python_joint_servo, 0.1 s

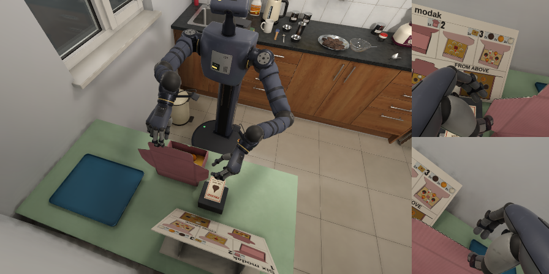R joints 89 -3 -51 52 32 -77 34, 745 36 352, 26 4 -97, 96 15 26, 30, tips 15 25 124, 24 69 125, 6 69 126, -10 40 66, -21 39 59. L joints 49 42 -30 90 52 -57 69, 703 241 221, 34 -69 -64, -90 -45 0, 30, tips 15 -24 124, 24 -69 125, 6 -69 125, -10 -40 66, -21 -39 60. Torso joints 721. Base. Camera 1063 365 970, -53 -25 -81, -45 89 2
right.servo_j([1.560, -0.052, -0.889, 0.907, 0.565, -1.336, 0.597])
right.gripper.move(0.030)
right.move_thumb(0.015, 0.025, 0.124)
right.move_index(0.024, 0.069, 0.125)
right.move_middle(0.006, 0.069, 0.126)
right.move_ring(-0.010, 0.040, 0.066)
right.move_little(-0.021, 0.039, 0.059)
left.servo_j([0.863, 0.732, -0.529, 1.566, 0.906, -0.992, 1.206])
left.gripper.move(0.030)
left.move_thumb(0.015, -0.024, 0.124)
left.move_index(0.024, -0.069, 0.125)
left.move_middle(0.006, -0.069, 0.125)
left.move_ring(-0.010, -0.040, 0.066)
left.move_little(-0.021, -0.039, 0.060)
torso.move(0.721)
base.move(0.000, 0.000, 0.000)

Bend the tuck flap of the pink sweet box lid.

right.servo_j([1.533, -0.022, -0.953, 0.951, 0.589, -1.311, 0.645])
right.gripper.move(0.024)
right.move_thumb(0.015, 0.029, 0.124)
right.move_index(0.024, 0.067, 0.125)
right.move_middle(0.006, 0.066, 0.125)
right.move_ring(-0.010, 0.040, 0.065)
left.servo_j([0.861, 0.732, -0.529, 1.566, 0.904, -0.990, 1.207])
left.move_middle(0.006, -0.070, 0.125)
left.move_ring(-0.010, -0.040, 0.067)
